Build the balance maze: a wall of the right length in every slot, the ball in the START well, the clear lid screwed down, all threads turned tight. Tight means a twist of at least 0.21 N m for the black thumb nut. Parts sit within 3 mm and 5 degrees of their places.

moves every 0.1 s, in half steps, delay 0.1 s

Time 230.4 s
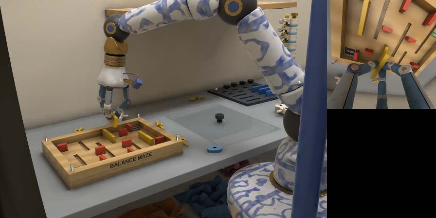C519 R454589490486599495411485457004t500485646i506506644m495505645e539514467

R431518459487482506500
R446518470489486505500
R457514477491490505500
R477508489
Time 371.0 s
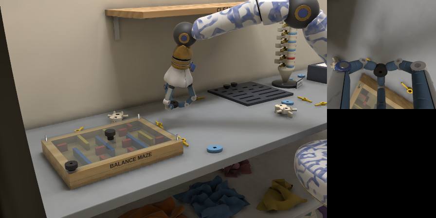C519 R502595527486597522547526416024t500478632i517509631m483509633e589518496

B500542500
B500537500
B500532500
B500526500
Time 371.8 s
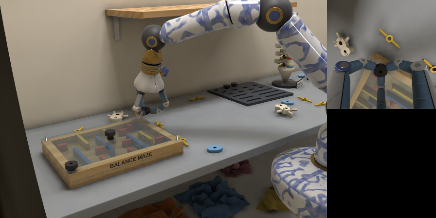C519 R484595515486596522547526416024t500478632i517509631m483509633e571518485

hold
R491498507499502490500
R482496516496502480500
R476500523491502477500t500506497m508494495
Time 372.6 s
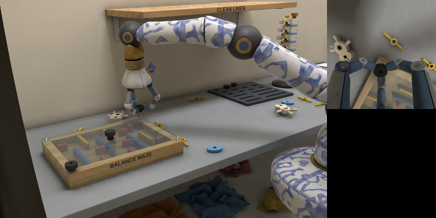C519 R478594521507599513549508413023t500478632i517509631m484509632e553542494

hold
Rt500505497i495498498m507495496
hold
R500500500
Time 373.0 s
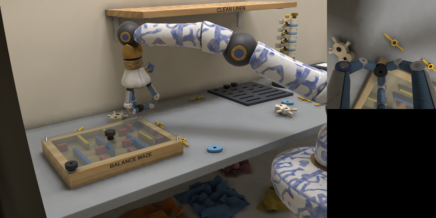C519 R478594522507599512549507413024t500478632i517509632m483509632e552543495

R498500496496500500500i495497497
R497502492494500501500
R497504492494500503500
R497506494494500505500
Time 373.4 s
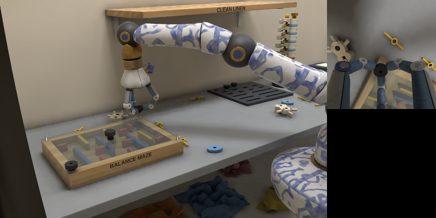C519 R478595521506599509549505413024t500478632i517509632m483509633e552543495

R498508496491500505500
R498508498489500507500
R500506498491500507500
R500506496492500505500
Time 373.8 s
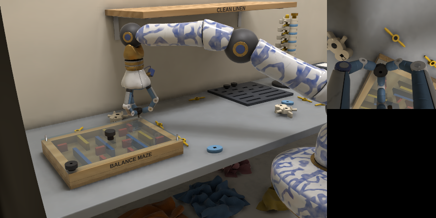C519 R477596520502600502548501413024t500478632i517509632m484509632e555540497

R500508498t500506497i494497497m508494495
R500510502t500507496i493496496m509493494
Rt500506497i494497497m508494495
R500500502t500505497i495498497m507495495
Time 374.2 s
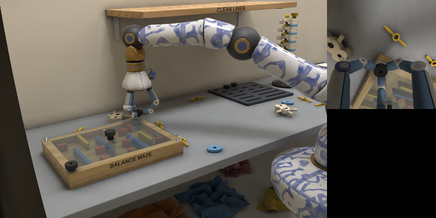C519 R477598520501600500549500413024t500478632i517509631m484509632e555539498

hold
hold
R500502502500550502500t500503499i497498499m503497498
R498504502500600502500t500500501i500499500m500499500
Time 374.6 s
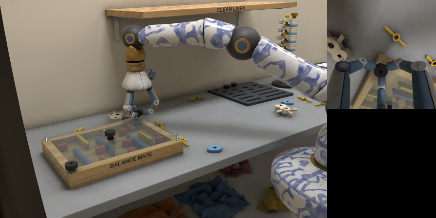C519 R477598520500600500535500406024t500478632i517509631m484509632e556538497

R498502500498614500500t500501500i499499500m501499500
R498502502498616500500
R498502502500618500500t500501499
R498500502500616498500
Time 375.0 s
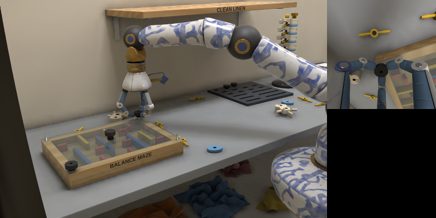C519 R477598520499600500450500414025t500478632i519509632m483511633e555538495

R498502504498616498500
R498502504498616500500i497499499m501497499
R500502504500616498500i496500499e494506485
R502502504500616498500t500502499i495499499m501497499
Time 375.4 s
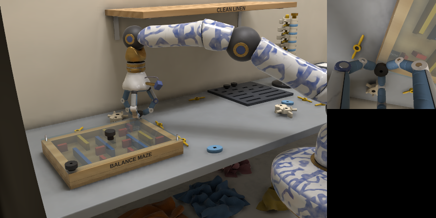C519 R477599520499600500401499484025t500478632i519509632m484510633e554540493

R502502502500616498500
R502500502498616500500i495499498
R502500502498616500500
R502500502500616500500i495498498m502497499
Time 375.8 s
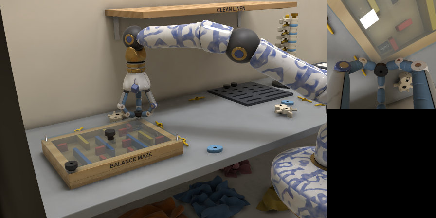C519 R477599521499600500425500566025t500478632i518510632m484509633e553540491

R502500502500616498500i494498498
R502500502498616498500t500503499
R502502500498616500500i494498497e496506484
R502500500500616500500
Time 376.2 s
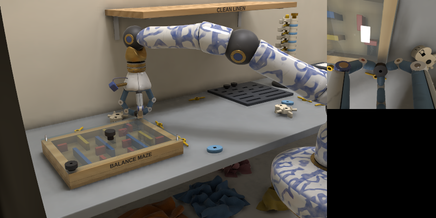C519 R478599521499600499504501600024t500477632i517509632m483508633e552541489

R502500500500616498500t500504498i495498497
R502502500500616498500m503499499
R502502498500616500500
R500500498500616500500t500505498i495497497
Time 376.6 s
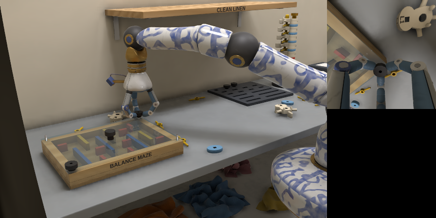C519 R478599520499600500586501550024t500478632i517510632m483508633e552542486

R500500500500616500500m504499498
R500500500500600500500t500502498i498499497m501500498
R498500500500518500500t500498498i501500497m499501498
R496500502500428500500i502500497m498502498
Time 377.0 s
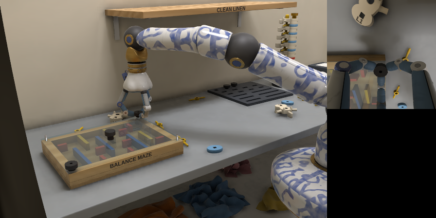C519 R478599520500600500599500516026t500477631i517511631m482509632e551542485

R498498502500388500500t500497499i502499498e499502508
R500498500500382500500i502499499m499502499
R500500500500382502500t500499501i502501501m499501500
R500498502500382502500i502501502
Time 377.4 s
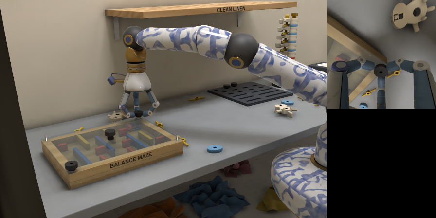C519 R477599521499600500549501587030t500475631i519510630m480511631e552542487

R500498500500382502500t500500501i502501502m498501501
R500498500500382500500t500500501i502502502
R500500500502384500500t500500501m498501501
R500500500502384502500
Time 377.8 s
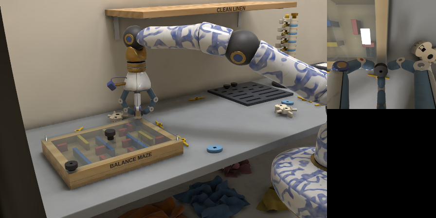C519 R477599521500600500463500593033t500475632i521512632m479512632e553541489

R502498500500382502500i501501501
R502498500500382500500
R500500500500382500500e501502506
R500500500500382500500
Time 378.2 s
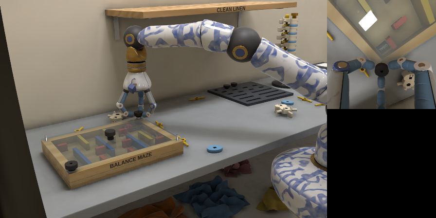C519 R477599521499600500408500539034t500475632i522513632m478512632e554539491

R500500498502384500500
R500500500502384502500
R500500500500382502500
R500498500500382500500
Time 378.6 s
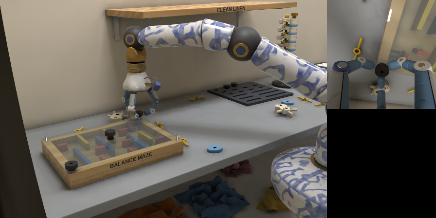C519 R477599520499600500418499442034t500475632i522513632m478512632e555538494

R500498500502382500500
R500500500502382502500
R502498500500384502500
R502498500500384500500t500503500i498499500m502499500
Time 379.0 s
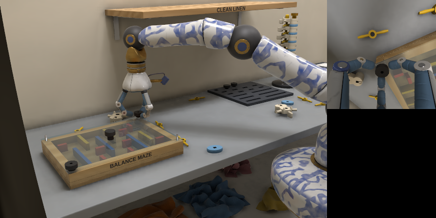C519 R477599520499600500483500401034t500475632i522513632m478512632e556538496

R500500500502382500500t500505500i496498500m504498500
R500500500502390502500e498498504
R500498500500434502500t500501499i498499499m502499499
R500500500500478500500t500505497i492495495m508496495
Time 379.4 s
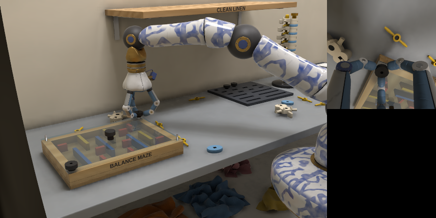C519 R477599520499600500554500416027t500479632i519511632m481511632e556538498

Rt500510494i486492490m514492490
R502498500500500500500t500506497i491495495m509495495
Rm509496495
Ri493496496m508497496
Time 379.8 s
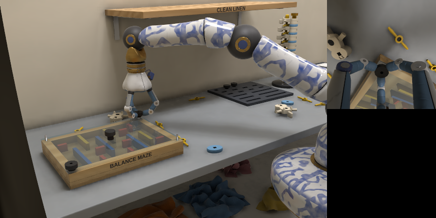C519 R477599520500600500555500416023t500480631i517510631m482509631e556538498

R500498500500510500500t500505497m509496495
R500498500500550500500
R500496500500594500500t500504498i494497497m507497497
R500496500500614500500t500502499i496498498m505498498
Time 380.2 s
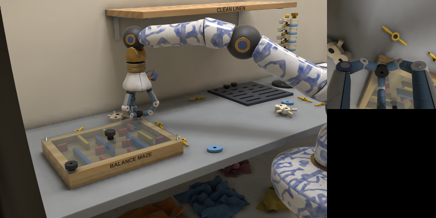C519 R477599520500600500520500402024t500480631i517510631m483510631e555538497

R500496498498618498500i495498497m505497497
R500498498498618498500t500503498
R500498500500616500500t500503498m504497497
R502498500500616500500
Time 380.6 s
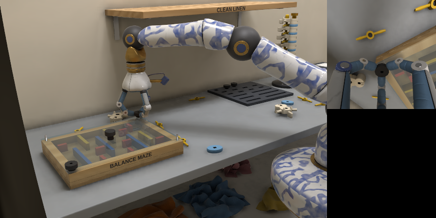C519 R477599520500600500436500423024t500480632i518509632m483510631e555539495

R500498500500618500500
R500498500500618498500
R500498500498618500500e490506485
R500498500498618500500
